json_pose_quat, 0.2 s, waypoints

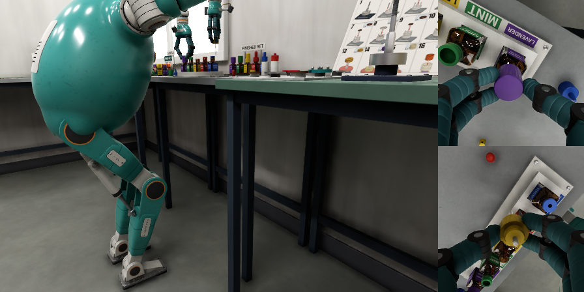R 443 -87 1019, 0 0 -100, -79 -61 0, 17, tips 0 -17 144, 12 18 146, -12 17 146. L 400 126 960, 0 0 -100, -41 91 0, 21, tips 0 19 145, 12 -20 146, -12 -18 146. Base. Camera -270 -1100 883, 56 78 -28, 81 -58 -2
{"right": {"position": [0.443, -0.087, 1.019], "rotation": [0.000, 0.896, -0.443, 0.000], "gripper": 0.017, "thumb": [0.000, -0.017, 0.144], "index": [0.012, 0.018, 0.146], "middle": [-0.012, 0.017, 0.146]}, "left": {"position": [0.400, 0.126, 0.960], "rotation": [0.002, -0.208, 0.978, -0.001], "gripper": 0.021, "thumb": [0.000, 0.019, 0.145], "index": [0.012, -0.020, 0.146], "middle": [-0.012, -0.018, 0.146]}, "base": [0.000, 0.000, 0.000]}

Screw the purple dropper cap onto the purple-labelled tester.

{"right": {"position": [0.444, -0.087, 1.019], "rotation": [0.000, 0.894, -0.449, 0.000], "gripper": 0.002, "thumb": [0.000, 0.016, 0.126], "index": [0.012, -0.010, 0.133], "middle": [-0.012, -0.010, 0.133]}, "left": {"rotation": [0.001, -0.190, 0.982, 0.000], "gripper": 0.025, "thumb": [0.000, 0.022, 0.145], "index": [0.012, -0.022, 0.146], "middle": [-0.012, -0.021, 0.146]}}
